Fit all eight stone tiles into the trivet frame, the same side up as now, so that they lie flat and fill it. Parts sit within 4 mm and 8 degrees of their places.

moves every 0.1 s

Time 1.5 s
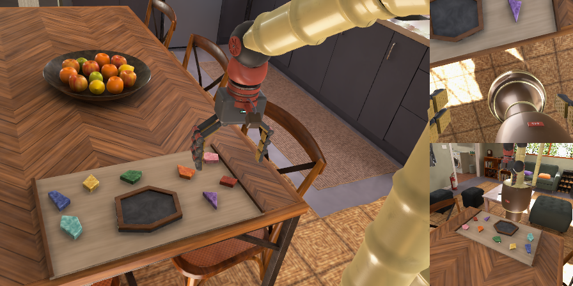C536 R526633414501600499596500527132e575510339

R501500499500500500460
R501502502500499500460
R502505508500496500460
R502510518500492500500
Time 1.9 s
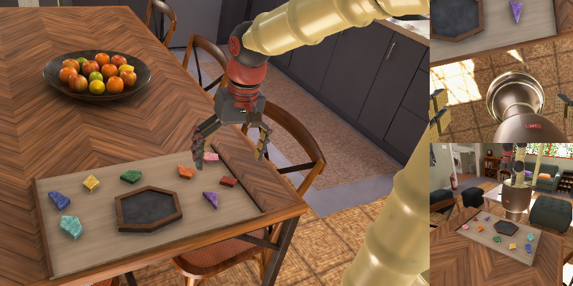C536 R526634417501600499595500531129e574511341

R501515529500487500500
R500522541501482500460
R501527550501478500460
R501531555501475501460
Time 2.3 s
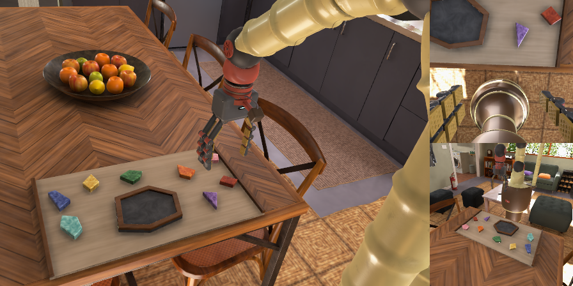C536 R526644435501600498582500557097e567516357

R501533557501474501460
R502534556502474500468
R502534556502474500500
R501534556502474501500
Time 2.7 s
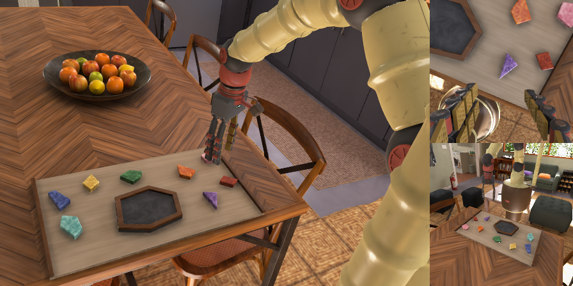C536 R526658460501600498555501584061e560527379

R501534557502474501500
R501534557502474500500
R501535557502474500500
R500535556503474501500
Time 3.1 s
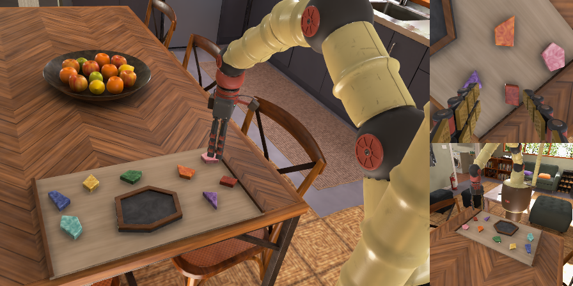C536 R526673484501600498519502598060e556545400

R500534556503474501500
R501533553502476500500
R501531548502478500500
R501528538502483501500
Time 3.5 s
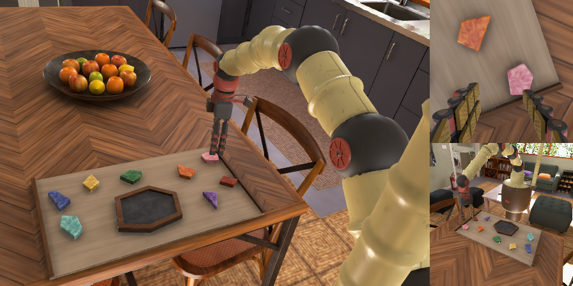C536 R526687506501600498485502599060e555567416

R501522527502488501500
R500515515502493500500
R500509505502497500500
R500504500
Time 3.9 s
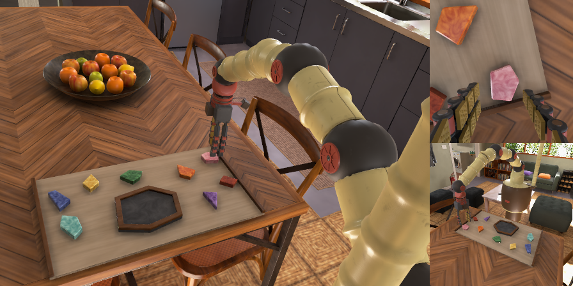C536 R526694512500600499477501597060e554577422

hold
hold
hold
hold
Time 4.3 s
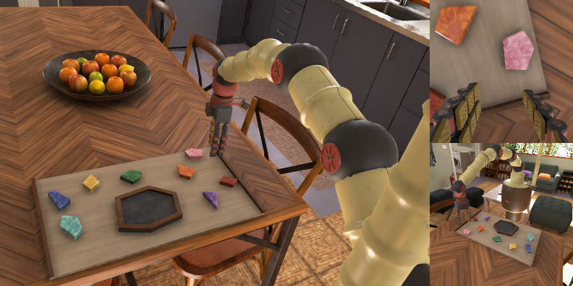C536 R526693512500600500477500597060e554577422

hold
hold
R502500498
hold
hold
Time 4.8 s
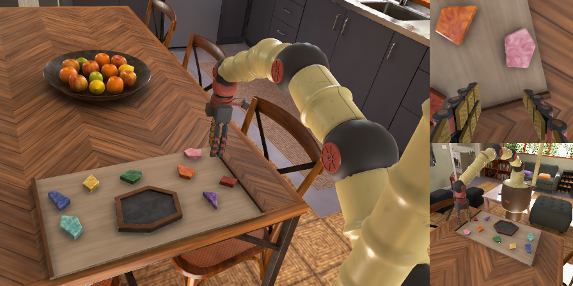C536 R526693512500600500477500597060e554577421

R500500499
R497500500500499500500
R492500501
R484500503500499500500
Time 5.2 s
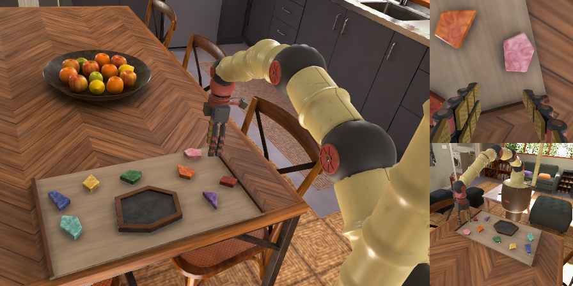C536 R523693512500600500476500597060e553578422

R476500505500498500500
R472501506500497500500
R472502506
R479505505501499501500
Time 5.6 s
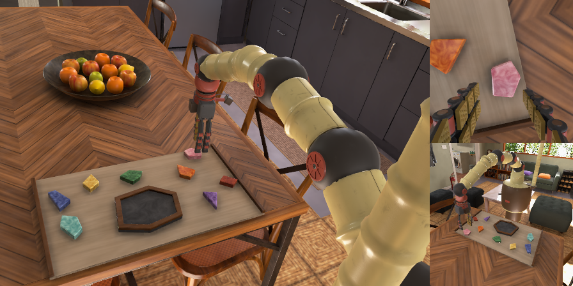C536 R512694516501600500473501596060e547586423

R487510502501499501500
R495512500
R499513499500499500493
R501512499
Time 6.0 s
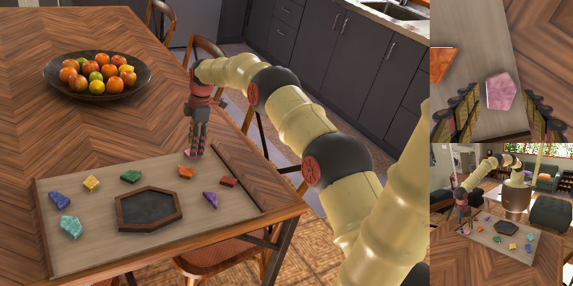C536 R509699516501600500471501596060e545592424

R502512499
R502509499
R502506498
R501503498
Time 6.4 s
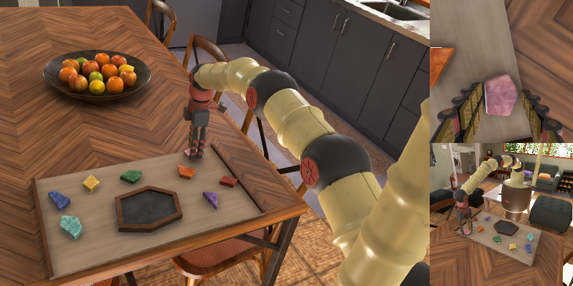C536 R509702516501600500471500596053e545594425

hold
R501501499500500501488
hold
hold
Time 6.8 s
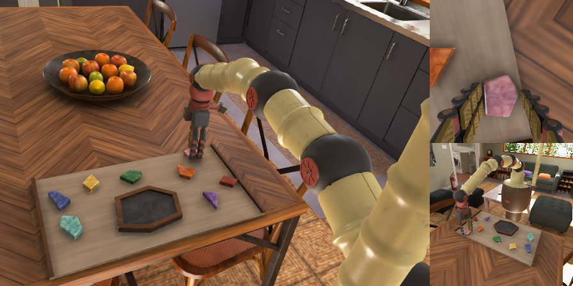C536 R509703516500600500471500596053e545595425

hold
hold
hold
hold
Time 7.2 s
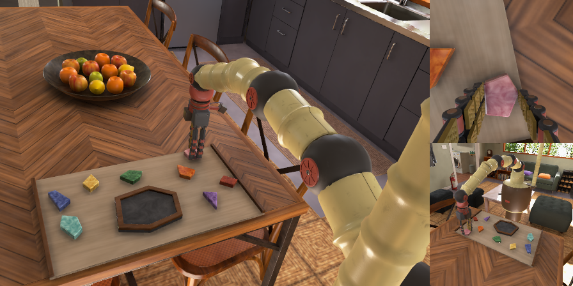C536 R509703516500600500471500596046e545595425

hold
R502500498500500500493
R502500498500500500504
hold
R501500499
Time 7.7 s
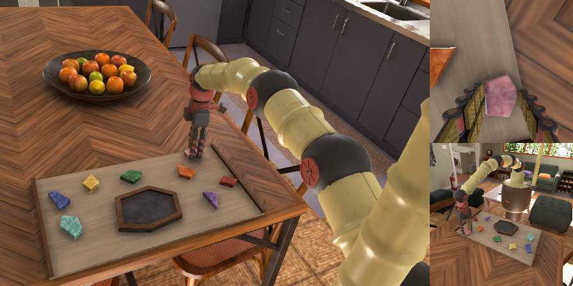C536 R509703516500600500471500596046e545594425

hold
hold
hold
R501496498
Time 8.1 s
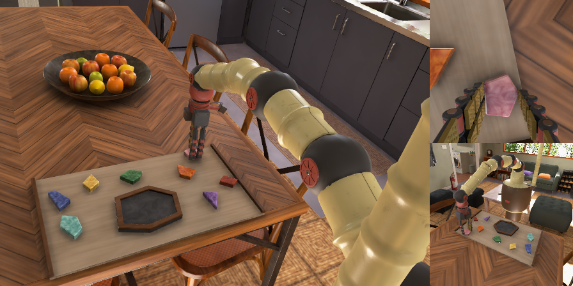C536 R509703516500600500471500596046e545595425

R501491498
R501483497501502500500
R499478494500504500500
R494480486500508500500
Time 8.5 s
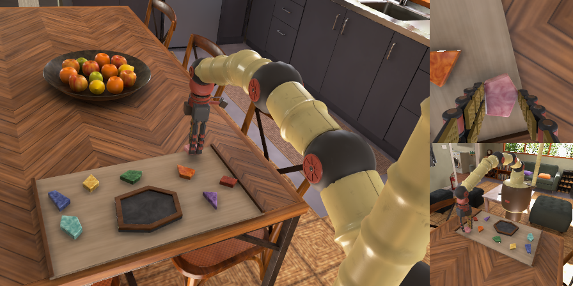C536 R508695515500600500476500597046e545589423

R488489477500513500500
R481495466500520500500
R476498457499526500500
R473499452499530500500
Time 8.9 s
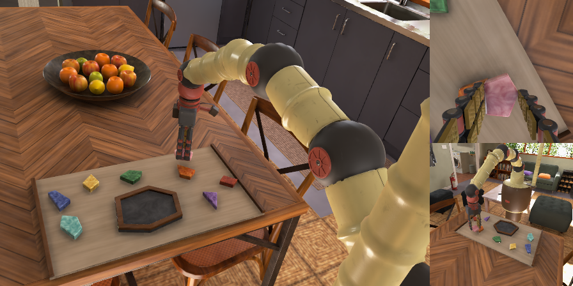C536 R499694500500600500508499600046e541577416

R471500449499531501500
R470500448499532501500
R471500448499533500500
R471500448499533500500
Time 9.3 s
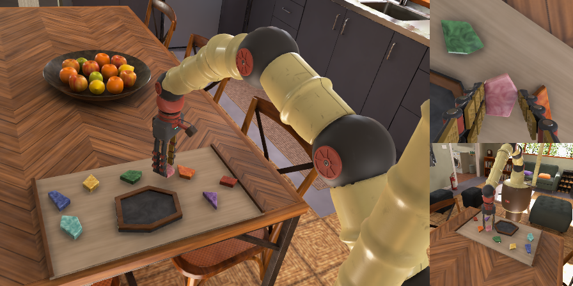C536 R486694478501600501553499585046e534566405

R471500449499532501500
R471500449499532501500
R471499449499532501500
R474499454499529501500
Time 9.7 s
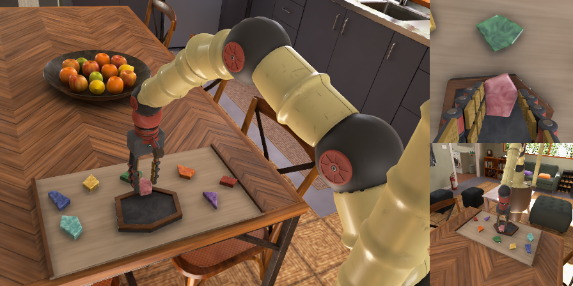C536 R473694456500600501586499551046e527560394

R478500461499524501500
R485502472499518500500
R491504482499512500500
R496505491
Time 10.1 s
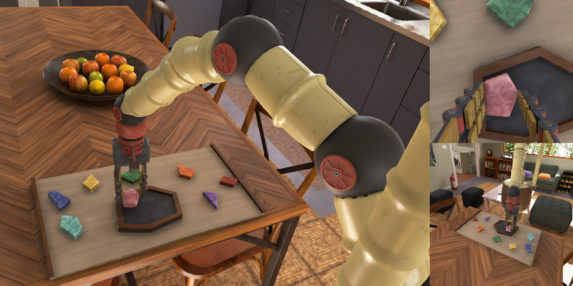C536 R467695446501600500595499530046e523558388

R499507496500502501500
hold
R501502499
hold
hold
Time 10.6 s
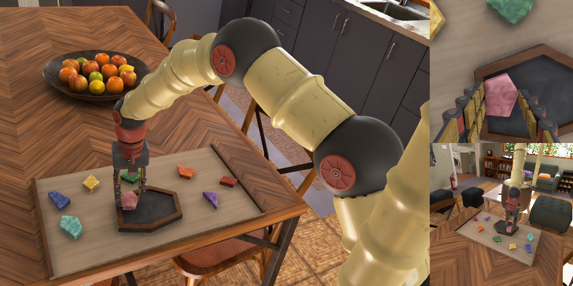C536 R467697445500600500596500529046e522559388

R501500500
R501502502
R501503502499501500500
R501504501
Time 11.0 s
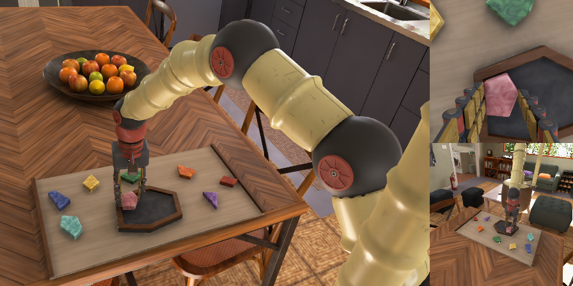C536 R466697446500600499596500528046e522560389

R502505499500500500500
R502506499
R501504499500500500510
R501502499500500500506
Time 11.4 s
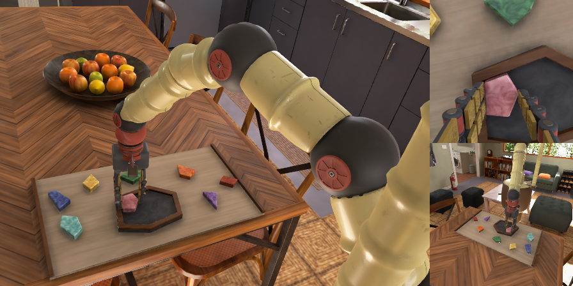C536 R467699446501600499596500528046e521561389

hold
hold
hold
hold
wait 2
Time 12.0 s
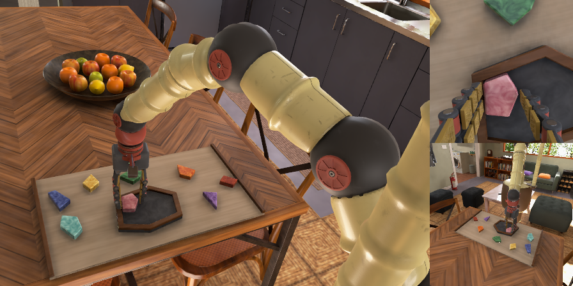C536 R467700446501600499596500529052e521561389

R501496499
R500492499
R496487499500499500500
R491485498500497500500
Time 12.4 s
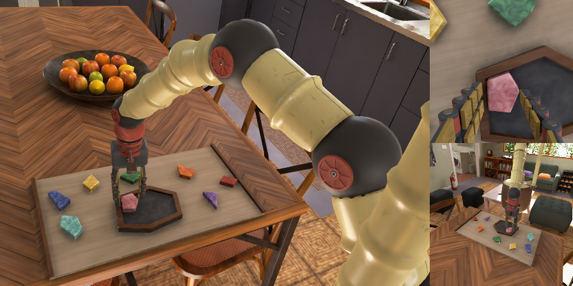C536 R465696446501600499595500530052e521559389

R480488497500494500500
R469495496500491500500
R458500495500488500500
R450500494500485500500
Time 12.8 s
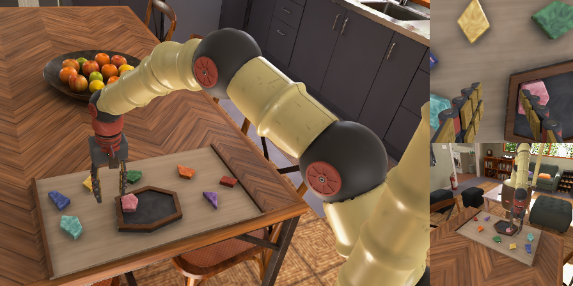C536 R450693445501600499590499544052e515563387

R446499493501484501500
R446500493501484501500
R452500494500486501500
R460500495500489501500
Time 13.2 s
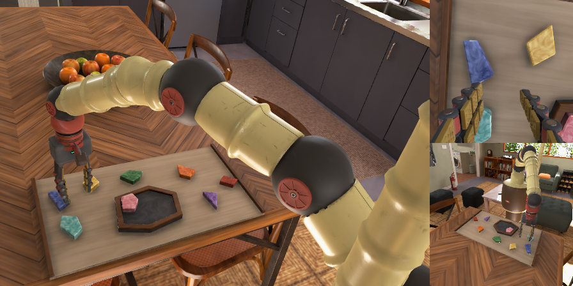C536 R428693442501600499578499562052e504576385

R472501497500492501500
R483502497500494501500
R492504498
R498505499
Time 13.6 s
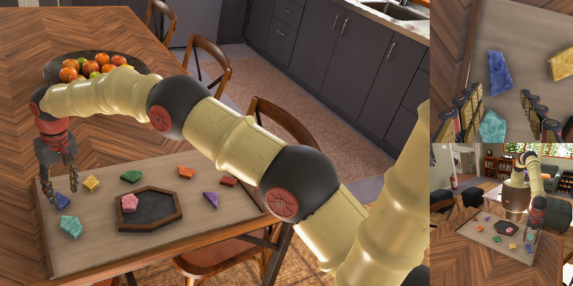C536 R421695441501600499574500568052e499584385

hold
R502502499
hold
hold
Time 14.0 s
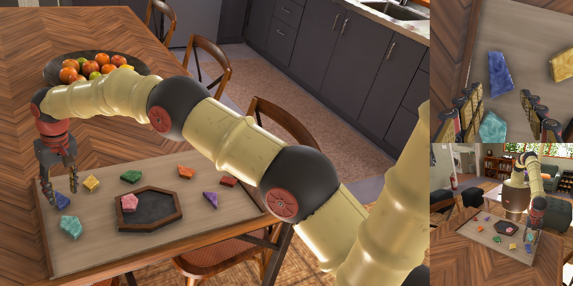C536 R421695441501600499574500568052e499584385

R501503500
R501507501500500500493
R500513501
R500516501
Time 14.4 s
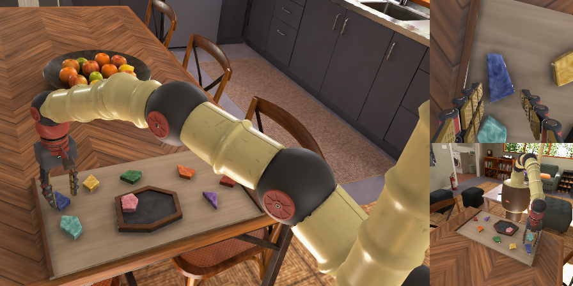C536 R420699442501600499574500568051e498587386

R501514500
R501509500
R501503499501500501500
hold
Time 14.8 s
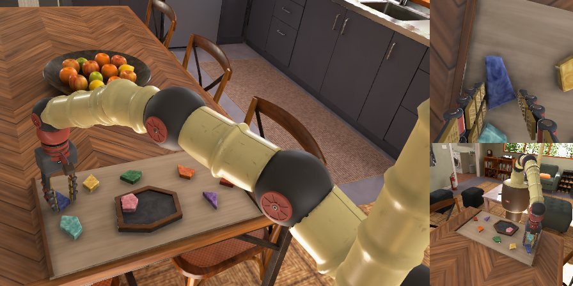C536 R420703442501600500574500568045e498590386

hold
R502500499500500500488
hold
hold
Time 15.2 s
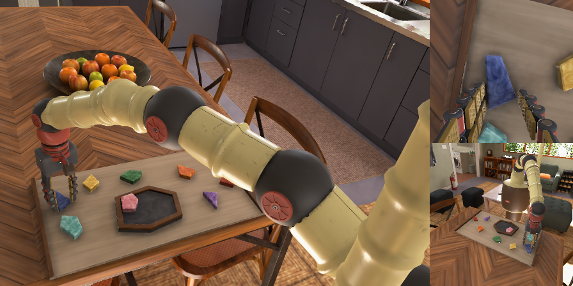C536 R420703442501600500574500568045e498590386

hold
hold
hold
hold
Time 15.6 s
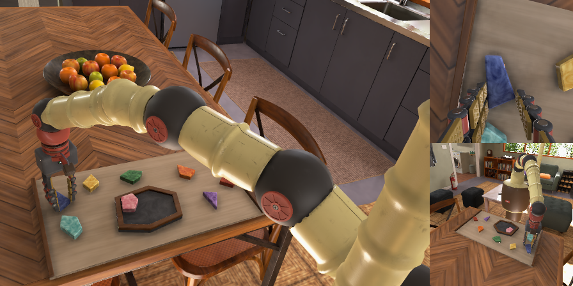C536 R420703442501600500574500568038e498590386

R501500499500500500493
R501500499500500500504
hold
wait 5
R502495499
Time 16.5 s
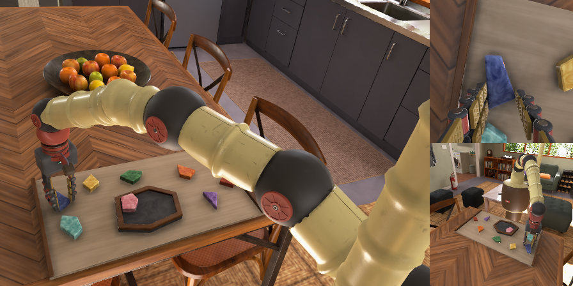C536 R420703442501600500574500568038e498590386

R502490499
R504480500500502501500
R508475499500505500500
R517476498500512500500
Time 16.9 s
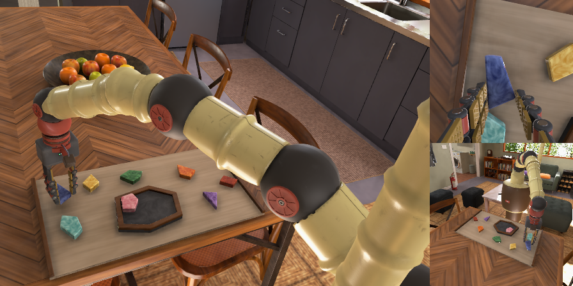C536 R422694442500600500577500563038e500584385

R527484497500521500500
R539492497500531500500
R548497496499539500500
R555499495499544500500
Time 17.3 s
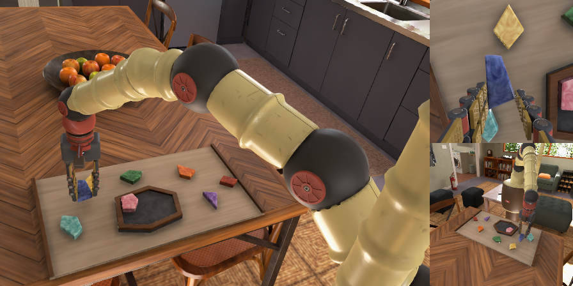C536 R439692441500600500598500519038e508569384

R557499495499546500500
R557500495500547499500
R557500495499547499500
R557500495499547499500
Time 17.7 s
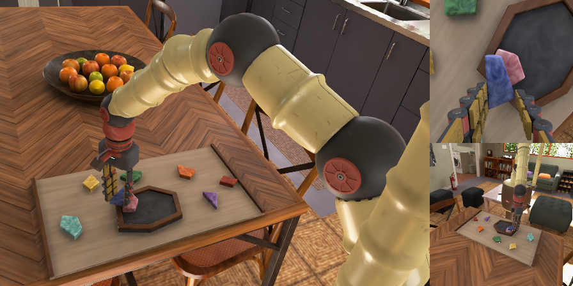C536 R463691439500600500588500452038e520556383

R556500496500546499500
R551500496500542499500
R544500496500536500500
R533502497500527500500
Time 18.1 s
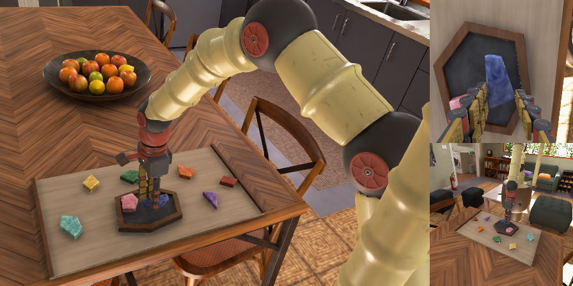C536 R484691437499600500546500411038e531547383

R522503498500518499500
R511506499500509499500
R504508499
R502506499500501500500
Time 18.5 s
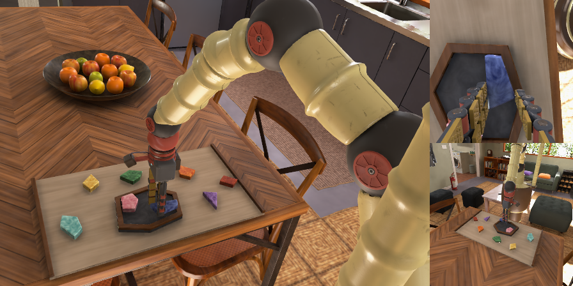C536 R488694437500600500535500406038e533547383

R501501499
R501499499500500500500
hold
hold
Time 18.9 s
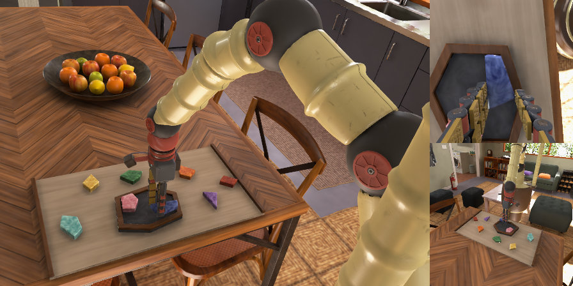C536 R488694437500600500535500406038e533547384

R500501500
R500503499
R501505499
R501505499
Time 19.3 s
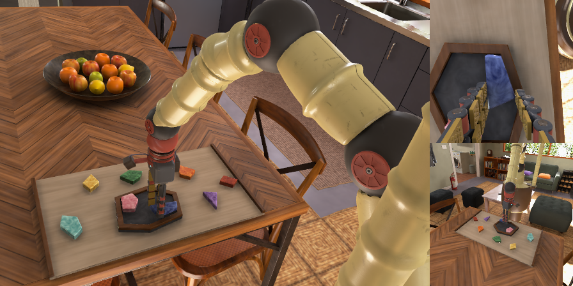C536 R487696437501600500535499406038e533548384

R501505500
R501505499
R501505499
R501505499
